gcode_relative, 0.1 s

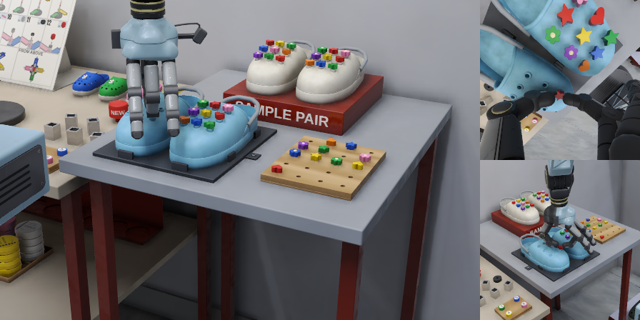R 628 -21 926, 0 0 -100, -86 -50 0, 12, tips 0 -20 158, 30 119 161, 0 15 160, -30 118 162. Camera -504 -618 1386, 86 32 -40, 36 -93 1

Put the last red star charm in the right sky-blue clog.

G91 G1 X0.0 Y0.0 Z0.0 A0.0 B0.0 C0.0 S0.0
M100 (middle) 0.0 0.8 0.9
